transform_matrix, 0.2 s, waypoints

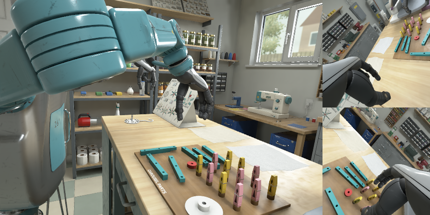R 536 -218 197, 0 0 -100, 98 21 0, 63, tips 15 8 124, 21 85 126, 4 86 125. L 493 209 239, 0 0 -100, -90 44 0, 17, tips 22 -21 125, 21 -71 125, 5 -34 76. Base. Camera 295 -703 316, 29 94 -19, 96 -28 5
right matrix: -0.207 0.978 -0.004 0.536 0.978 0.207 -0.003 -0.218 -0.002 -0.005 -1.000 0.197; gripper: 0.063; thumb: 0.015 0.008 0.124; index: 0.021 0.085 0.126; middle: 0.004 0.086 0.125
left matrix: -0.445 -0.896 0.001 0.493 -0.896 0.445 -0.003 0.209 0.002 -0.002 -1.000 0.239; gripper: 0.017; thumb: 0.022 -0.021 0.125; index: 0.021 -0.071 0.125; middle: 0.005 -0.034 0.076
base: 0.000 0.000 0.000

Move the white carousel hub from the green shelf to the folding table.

right matrix: -0.291 0.957 -0.004 0.564 0.957 0.291 -0.004 -0.175 -0.002 -0.005 -1.000 0.173; gripper: 0.042; thumb: 0.015 0.020 0.124; index: 0.021 0.074 0.126; middle: 0.004 0.074 0.125
left matrix: -0.608 -0.794 0.001 0.486 -0.794 0.608 -0.003 0.261 0.002 -0.002 -1.000 0.202; gripper: 0.016
